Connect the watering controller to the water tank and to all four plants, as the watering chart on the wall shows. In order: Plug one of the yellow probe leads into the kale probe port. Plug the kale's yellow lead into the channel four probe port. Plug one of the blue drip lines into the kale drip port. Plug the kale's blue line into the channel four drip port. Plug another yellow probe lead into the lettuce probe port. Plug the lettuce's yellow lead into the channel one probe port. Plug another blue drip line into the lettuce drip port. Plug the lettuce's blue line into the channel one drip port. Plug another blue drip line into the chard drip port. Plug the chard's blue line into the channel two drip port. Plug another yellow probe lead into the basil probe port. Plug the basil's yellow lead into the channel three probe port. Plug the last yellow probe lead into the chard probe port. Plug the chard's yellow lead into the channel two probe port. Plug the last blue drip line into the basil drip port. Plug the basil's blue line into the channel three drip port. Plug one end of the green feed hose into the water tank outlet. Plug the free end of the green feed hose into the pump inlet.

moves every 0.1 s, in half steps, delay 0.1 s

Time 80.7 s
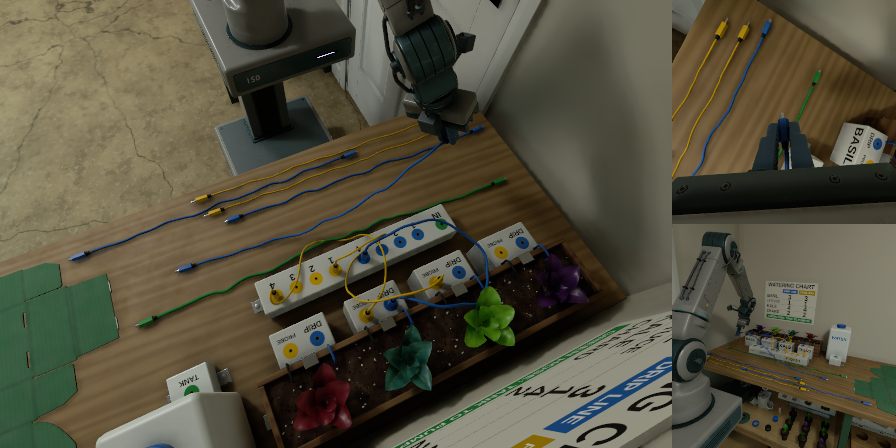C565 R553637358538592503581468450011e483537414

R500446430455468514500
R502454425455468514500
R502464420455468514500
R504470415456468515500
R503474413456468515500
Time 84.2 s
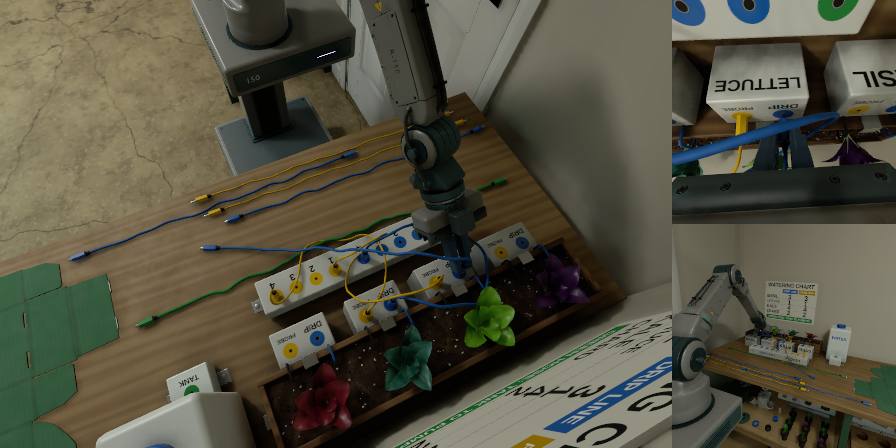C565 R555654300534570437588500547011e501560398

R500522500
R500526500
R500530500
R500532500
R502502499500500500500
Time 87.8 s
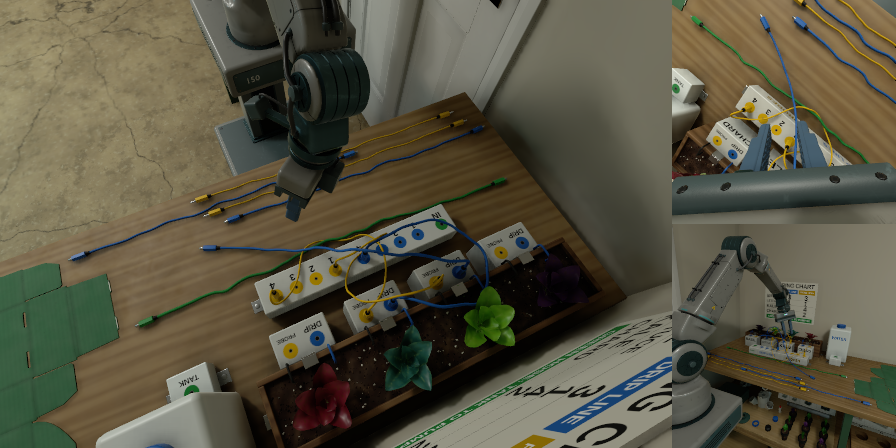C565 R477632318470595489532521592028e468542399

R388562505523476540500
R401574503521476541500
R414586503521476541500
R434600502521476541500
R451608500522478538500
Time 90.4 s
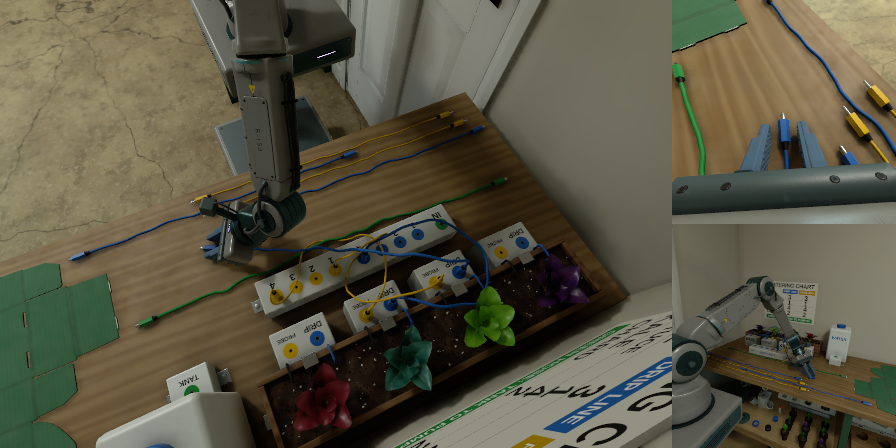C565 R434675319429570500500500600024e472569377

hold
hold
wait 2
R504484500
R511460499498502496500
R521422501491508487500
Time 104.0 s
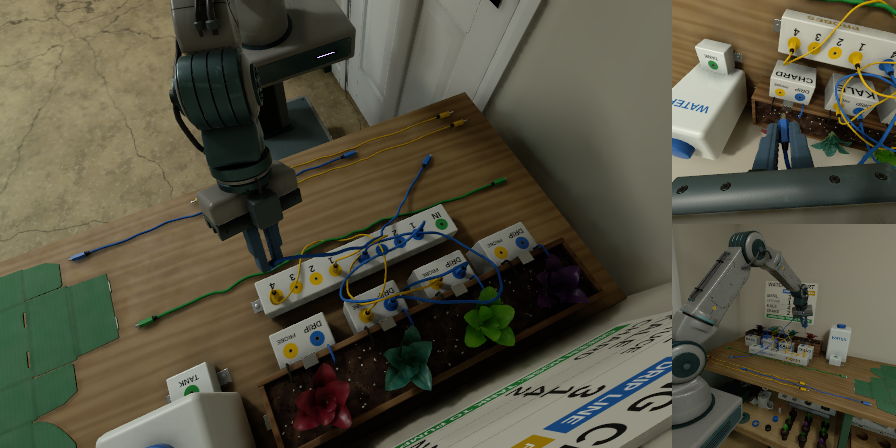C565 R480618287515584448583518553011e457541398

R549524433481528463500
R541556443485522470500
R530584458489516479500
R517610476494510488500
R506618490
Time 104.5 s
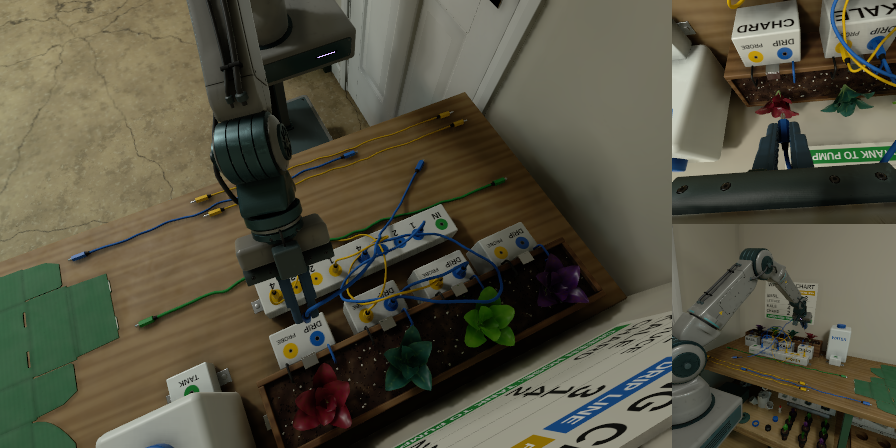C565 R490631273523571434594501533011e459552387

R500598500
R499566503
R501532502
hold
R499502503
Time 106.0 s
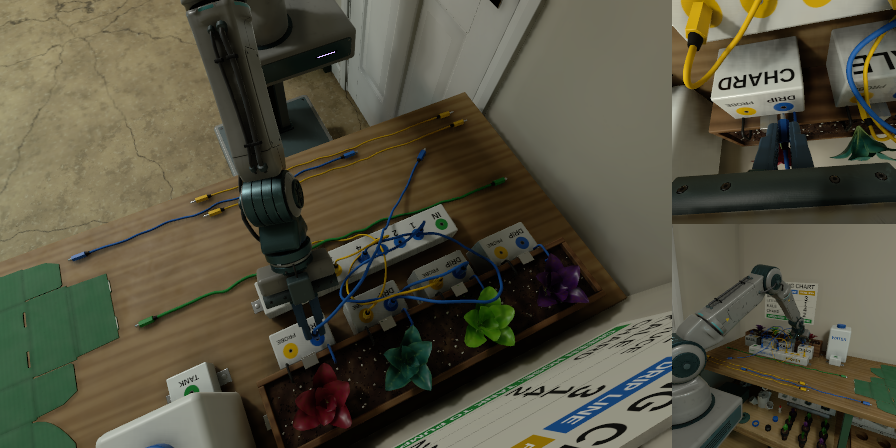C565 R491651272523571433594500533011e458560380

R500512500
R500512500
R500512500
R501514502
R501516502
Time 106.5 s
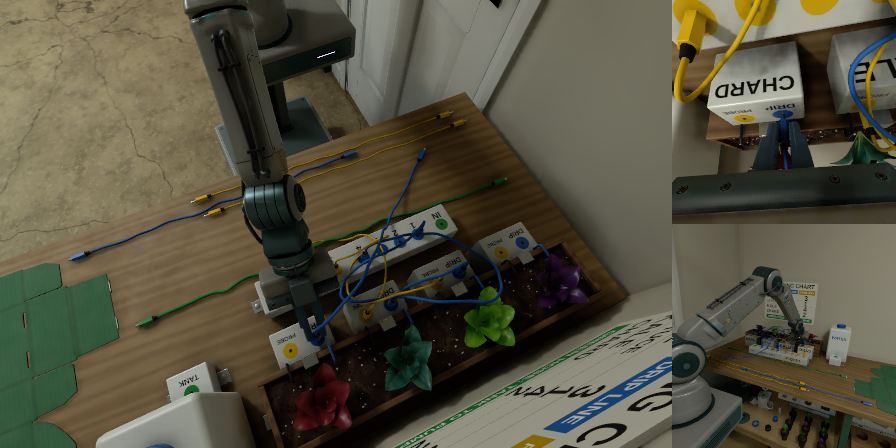C565 R491654272523570433594500533011e458562379

R500520500
R500522500
R500526500
R500528500
R500532500
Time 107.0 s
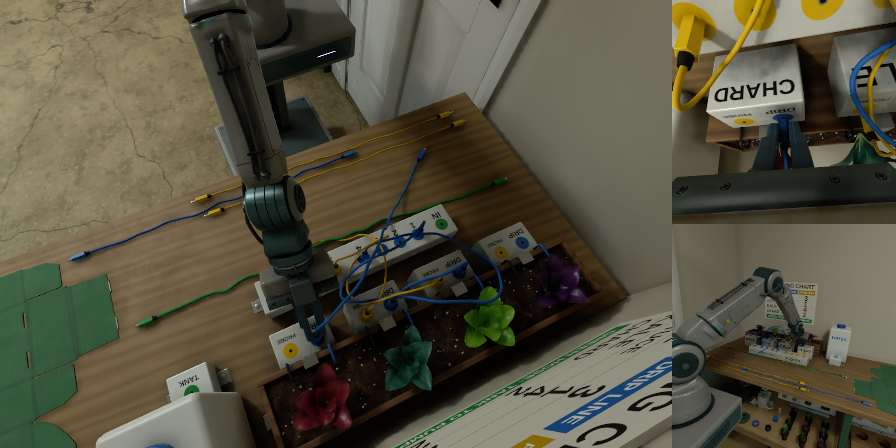C565 R491656272524569432594500533011e458563378

R499530503
R501502497500500500500
R500504500503500501500
hold
R500504500503500501500
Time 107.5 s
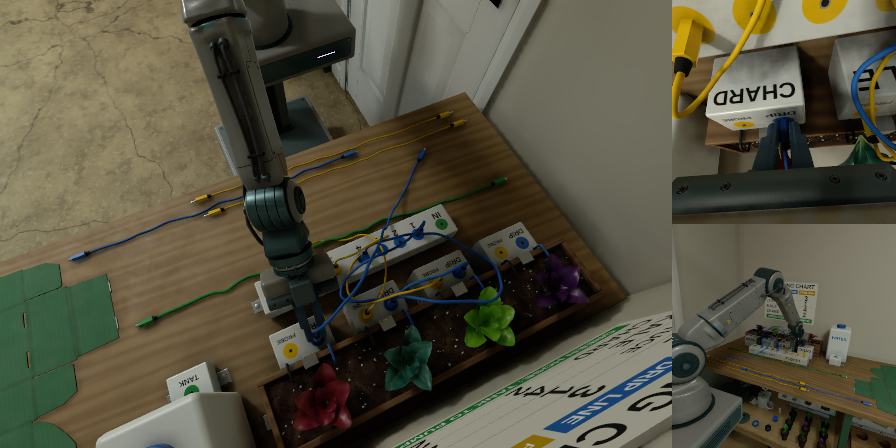C565 R491656272524569432594500533011e458563379

hold
hold
R500504500500500500514
R499504503503500501500
hold
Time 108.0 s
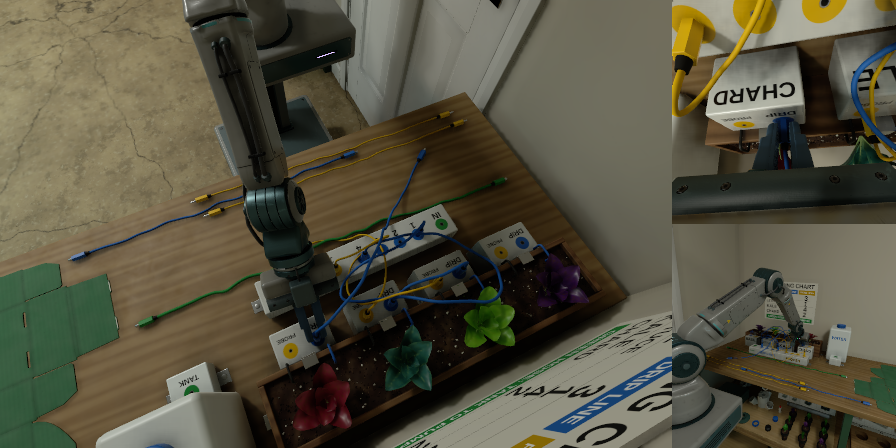C565 R491656272523570432594500533026e458563378

hold
R500498500500500500503
R496488511
R491468527
R483436542
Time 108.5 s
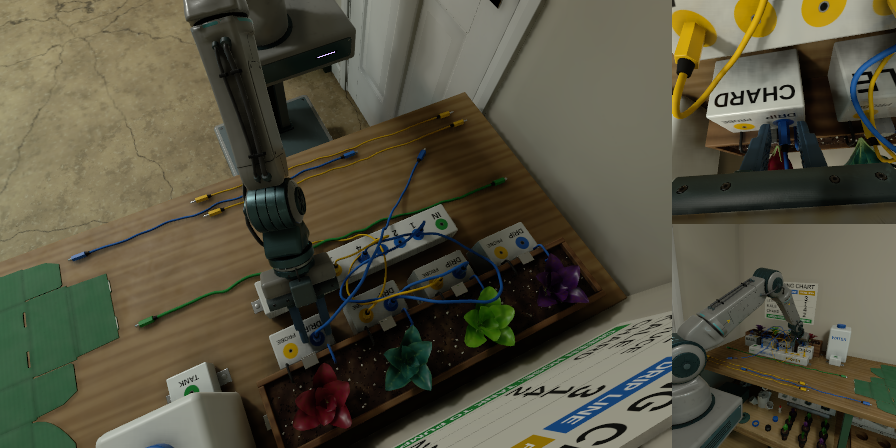C565 R491655273523571433594500533028e457560381

R481408550
R483386547504502498500
R489376535508504498500
R499376530520508499500
R514380536535512498500
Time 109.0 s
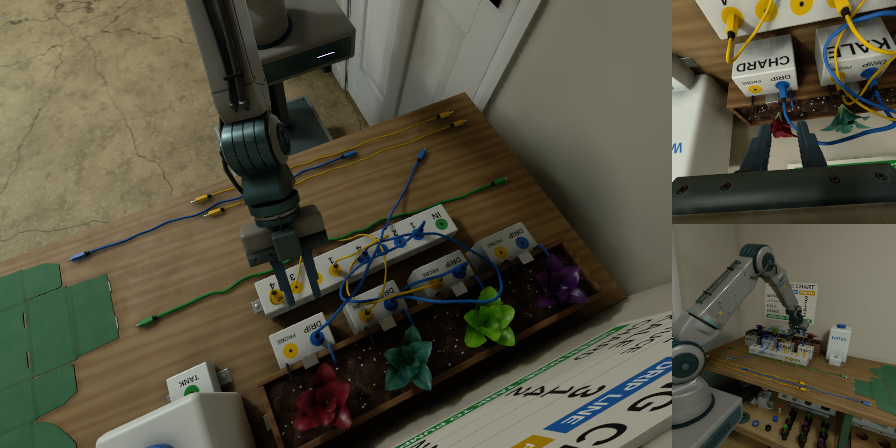C565 R487629284522573435595498531028e457542398

R534408559545518495500
R555452586549520495500
R571498605549522495500
R577528611549522495500
R574546610552522496500
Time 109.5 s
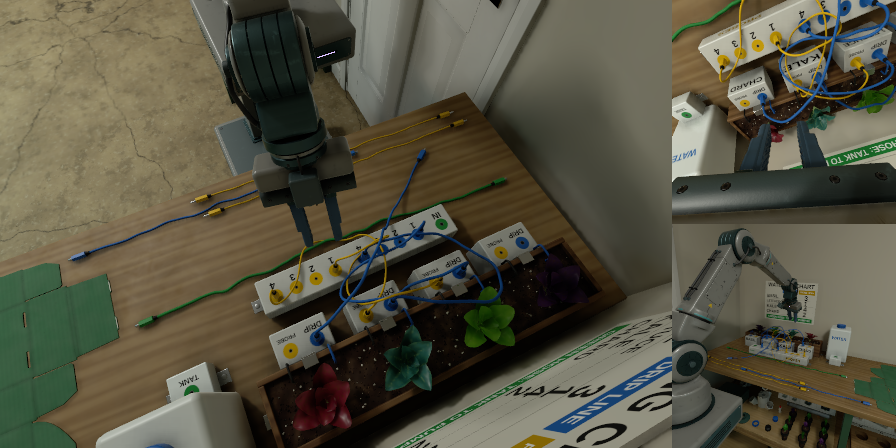C565 R499615304518592464598485511028e469537406

R576552610552520496500
R578552609551520494500
R578552610551522494500
R576552610553522493500
R576554610553522493500
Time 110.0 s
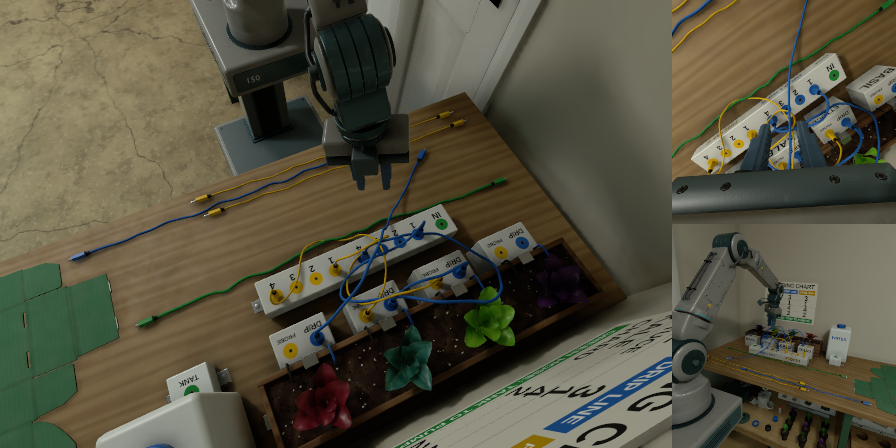C565 R518627331519598503597481485028e476540405

R574558606551520494500
R572562602551520494500
R566574594551520494500
R558586583551522494500
R545600567549520495500
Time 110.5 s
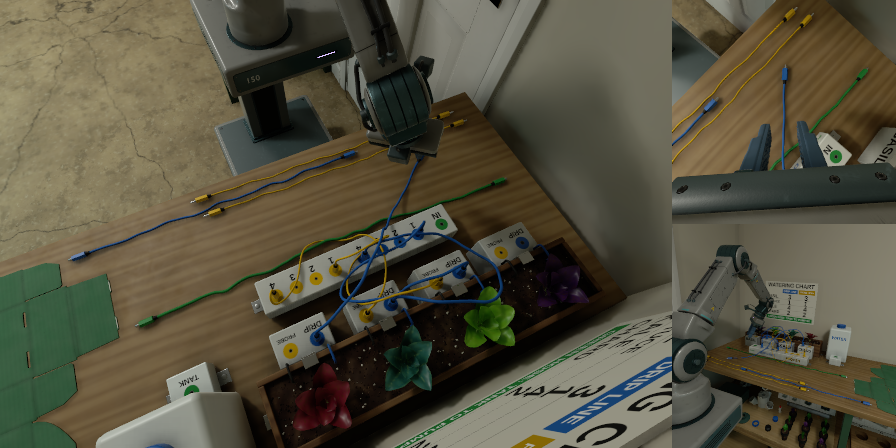C565 R536644357528587541591489460028e484549397

R534612550546520494500
R522602534536516495500
R512576519519508497500
R505544509
hold
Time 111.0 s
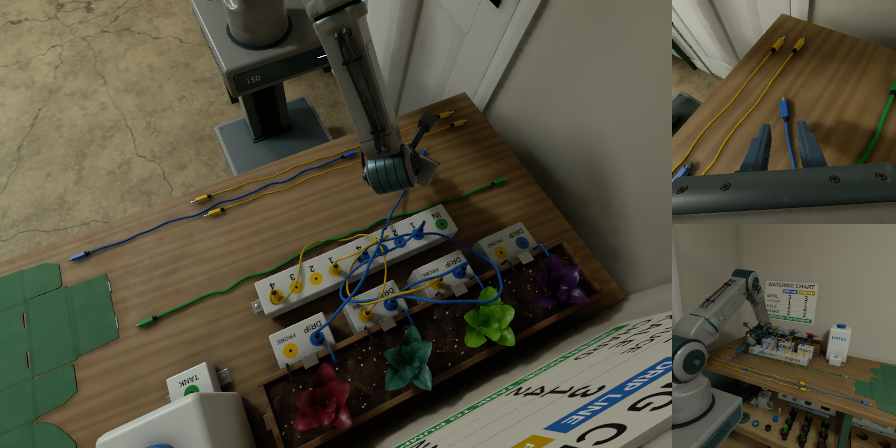C565 R543667367537571561585500448028e487566385

hold
hold
R501500502
R507504510
R514506520500498500500
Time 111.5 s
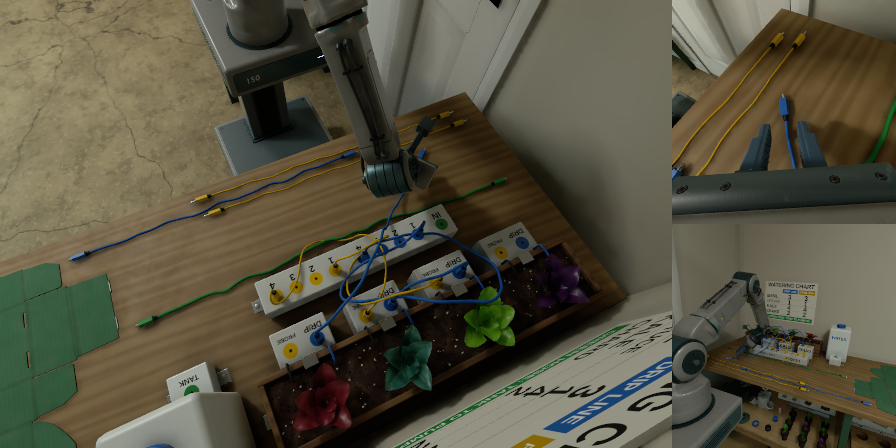C565 R543668367537571560585500448028e487566385

R519508529500496500500
R520510535500494500500
R519516533500494500500
R518522527
R511526517500498500500
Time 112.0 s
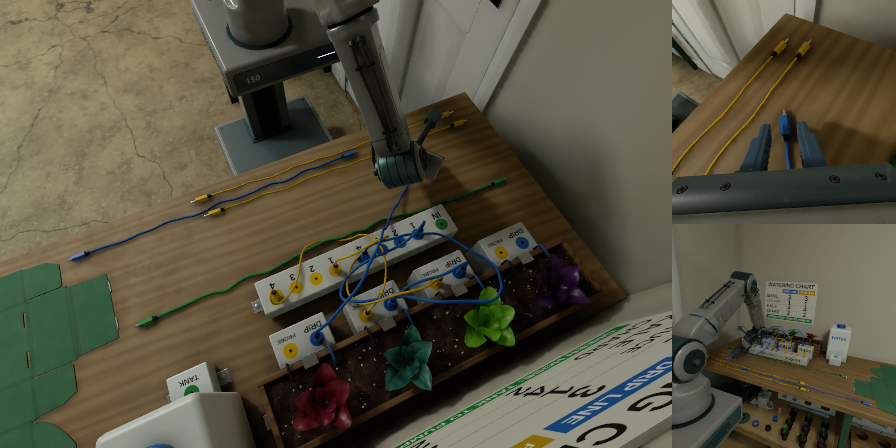C565 R548671375535571562587500451028e491567386

R504522507
R501518502
R500514500
hold
R500508500500500500472
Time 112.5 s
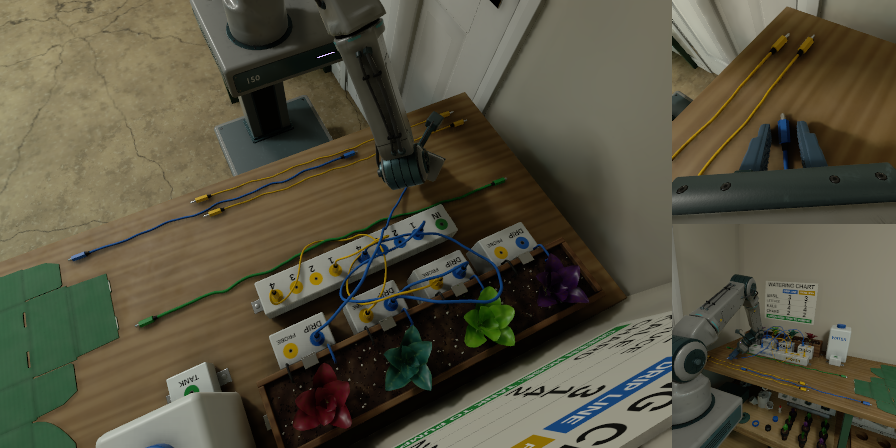C565 R549675376534571562587500452028e492569385

hold
hold
hold
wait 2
R504488494
R501464488496500500500
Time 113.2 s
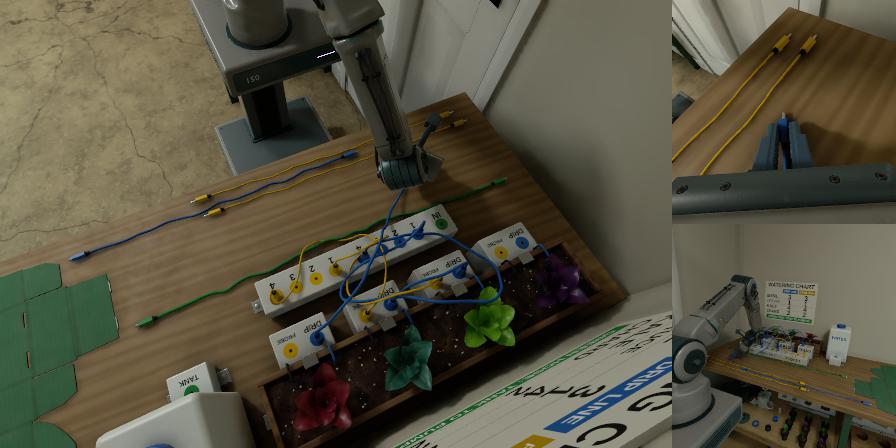C565 R549675377534570563588501452012e492569385

R495432482480492501500
R491412478464484500500
R493404477455478500500
R493406477453478501500
R491408473452478502500
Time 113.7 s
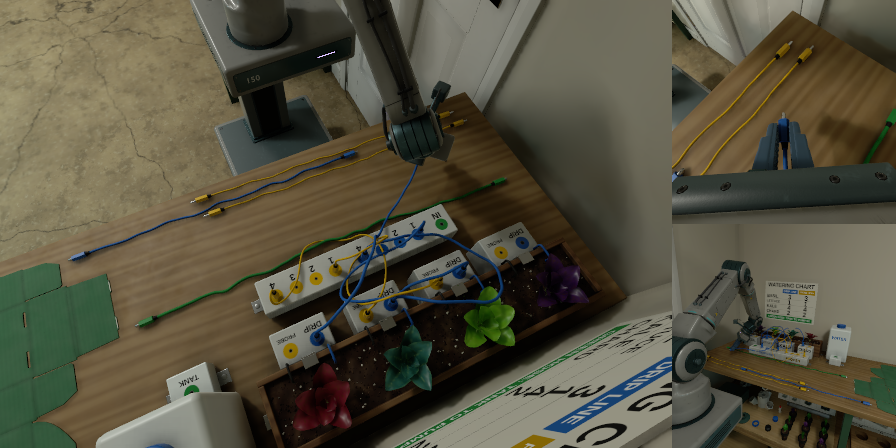C565 R548657371528584546592490463011e489550400

R488408468452478502500
R486412460452478502500
R485418452452478502500
R480426443453478501500
R477434433453478501500
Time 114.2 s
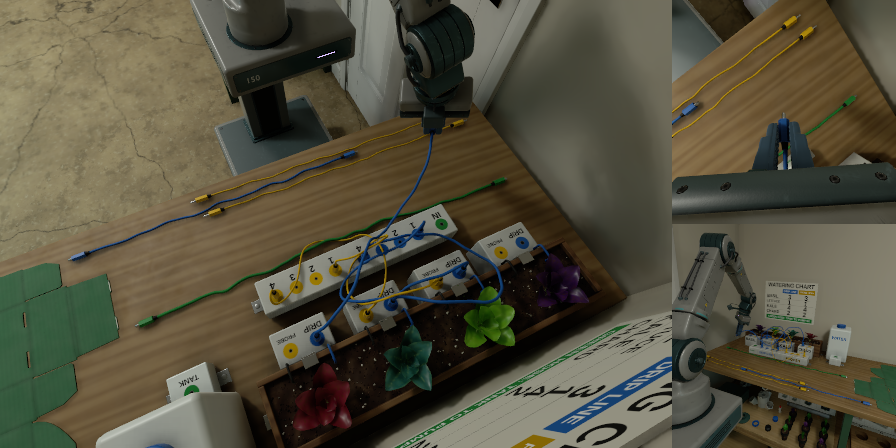C565 R544634362521597511597480489011e484535417

R474446423452478502500
R474454419451478500500
R472460413451478500500
R470466410451478500500
R471478407452478502500
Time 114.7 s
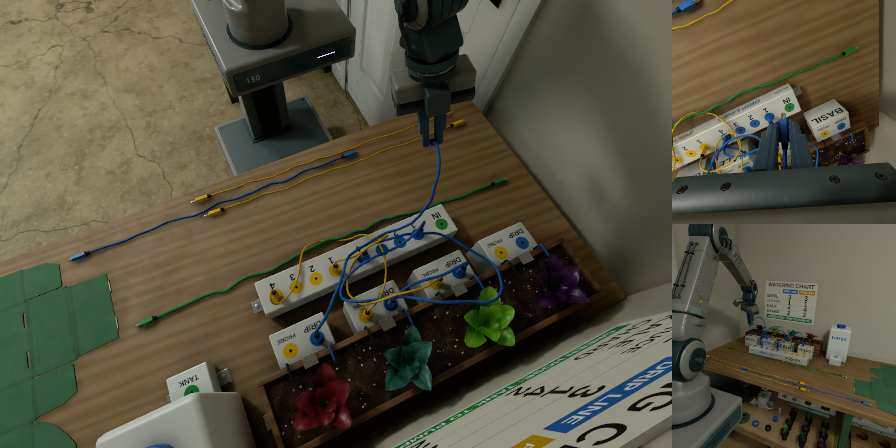C565 R537622341522594474597482517011e478531422

R471494407452480502500
R473524415451480500500
R477554429453478499500
R485586454460482500500
R492606475471488501500
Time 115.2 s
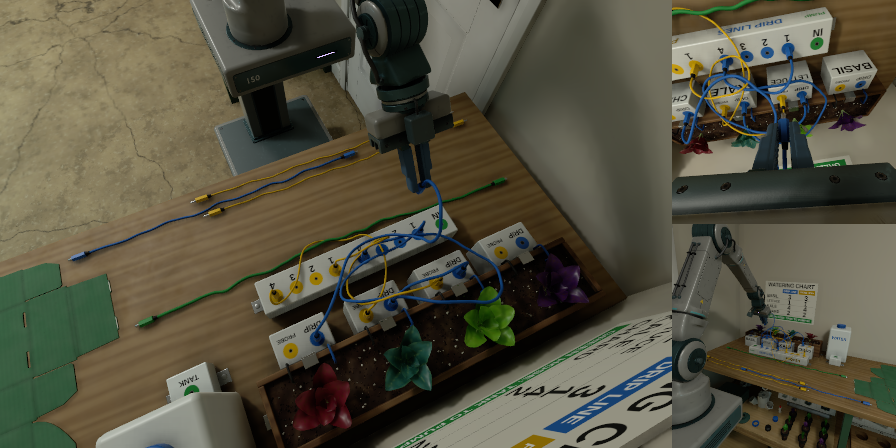C565 R531626320529577443591496540011e479534416

R498620492483494502500
R499622498
R498600501
R498568501
R498534501
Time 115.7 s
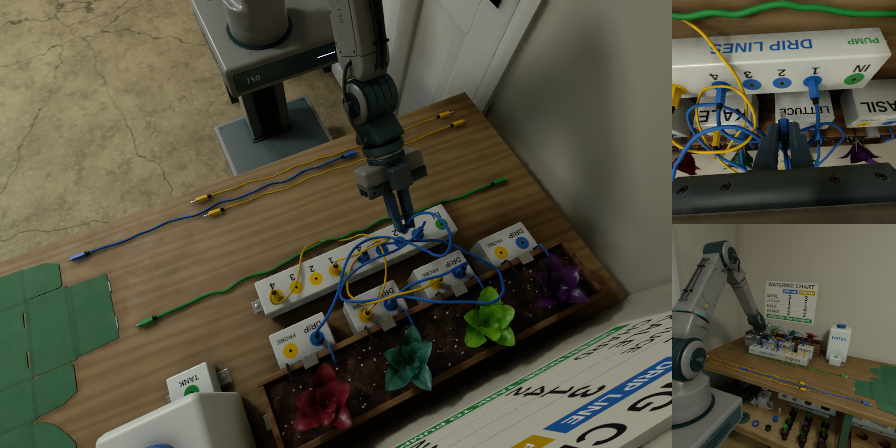C565 R530654318531571436590501544011e492545407

hold
hold
hold
hold
R500500500
R500504500
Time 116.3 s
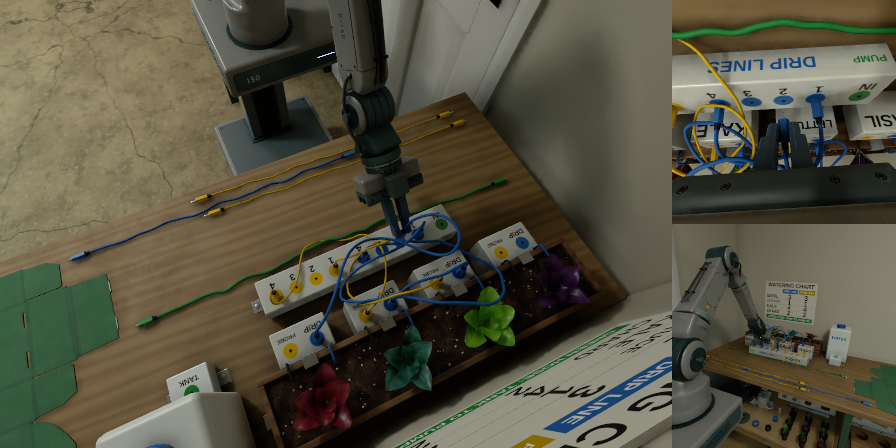C565 R530657318531571436590501544011e492546406

R500510500
R502512499
R502512499
R502512499
R500512500
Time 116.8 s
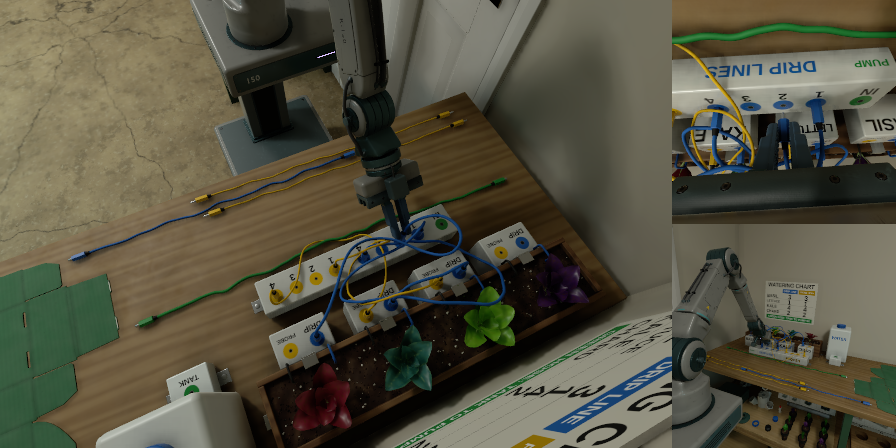C565 R530659318531571436590501544011e494548405

R500512500
R499512503
R500512500
R498514501
R498516501
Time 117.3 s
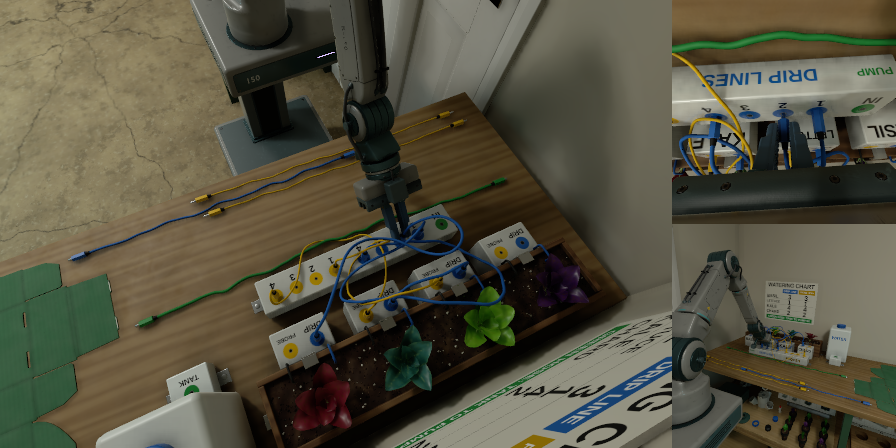C565 R531661318531570436590501544011e495550404

R498518501
R498522501503500501500
R498524501
R498528501
R500502500500500500500
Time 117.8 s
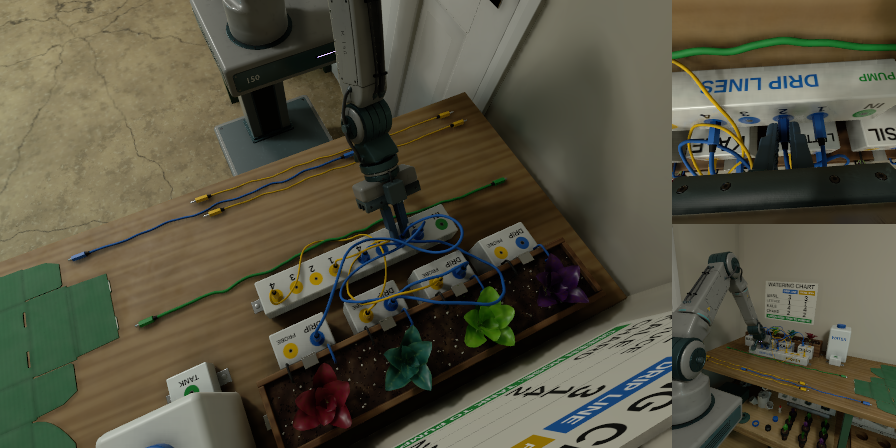C565 R531663318532569435590500544011e495551403

R500502500503500501500
hold
hold
hold
hold
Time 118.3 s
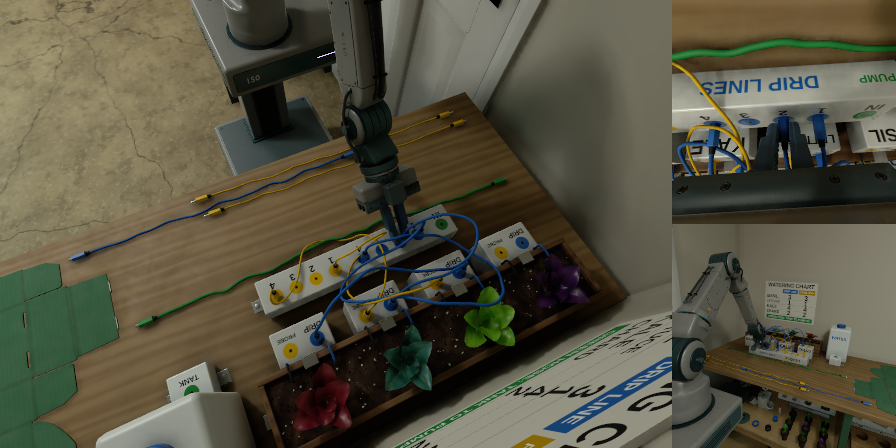C565 R531663318532570436590500544011e495551403

hold
hold
hold
hold
R498502501503500501514
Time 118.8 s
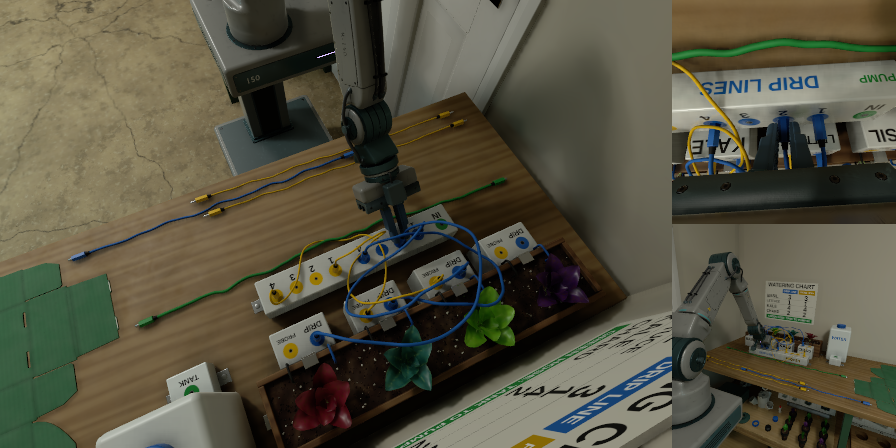C565 R531663318532570436590500544011e495551403

hold
hold
hold
R498494505500500500503
R491476518
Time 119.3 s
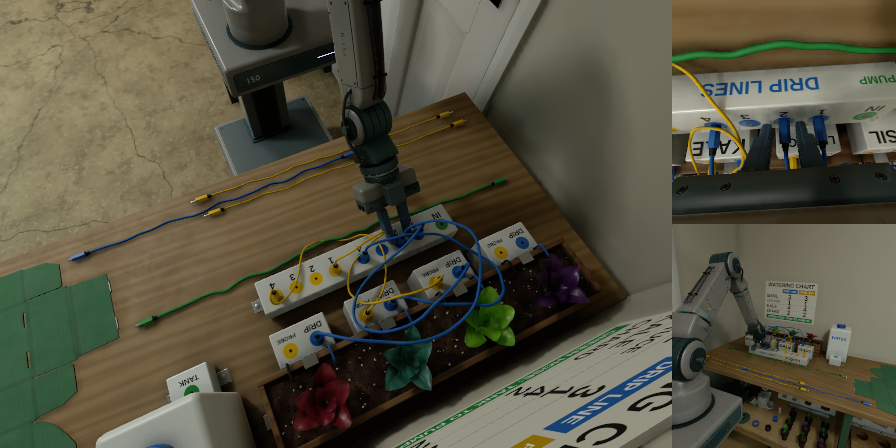C565 R530663318531570436590500544029e494550403

R483452533
R478420545
R476396546
R482382536506504499500
R489382526513510495500
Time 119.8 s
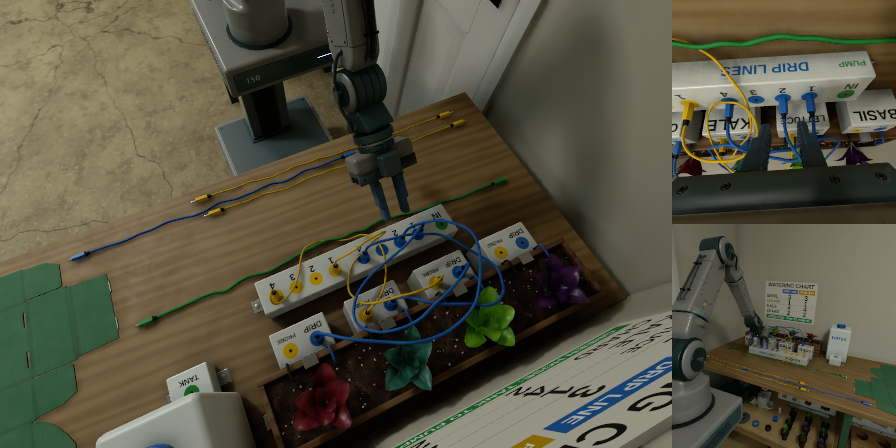C565 R526645328531570436590500544028e484535418

R495386516525520492500
R499394516534526487500
R510402529539530485500
R521418545541530484500
R535446570542530485500
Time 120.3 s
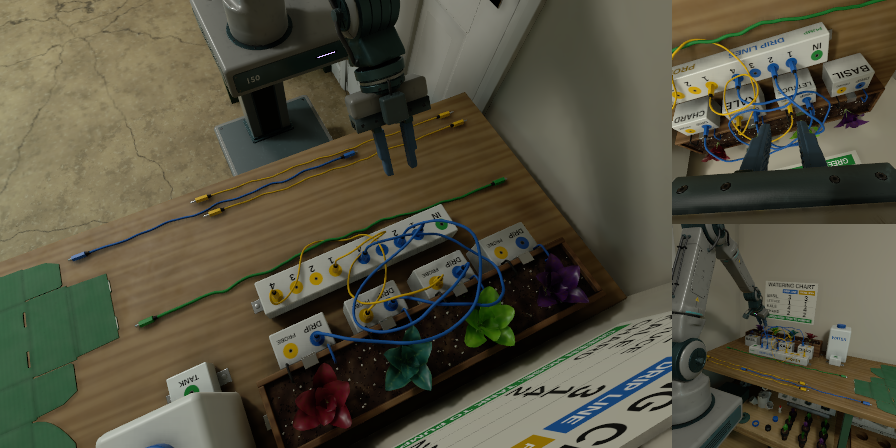C565 R526618334527582450596482522028e472526430

R543478584542532485500
R547508588542532485500
R547526588541530484500
R548536586541530484500
R545538585540530486500
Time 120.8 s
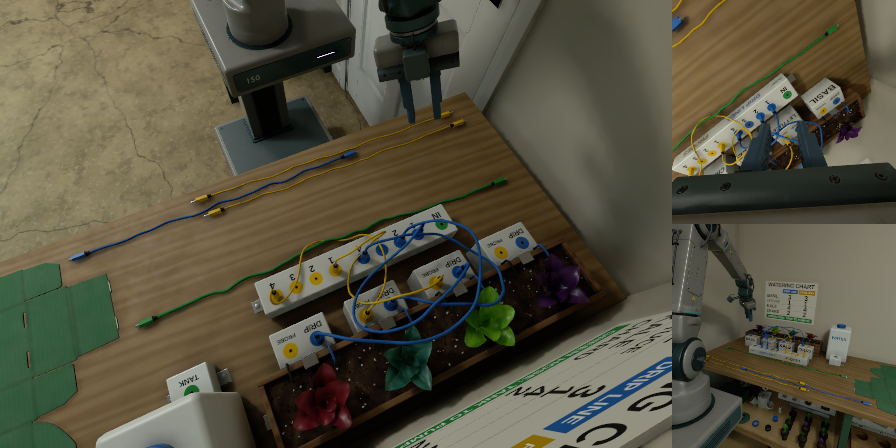C565 R537617355529592475593467486028e473526434

R547538584540530486500
R544538583541530484500
R544540583541532484500
R545544580541530484500
R545552576541530484500
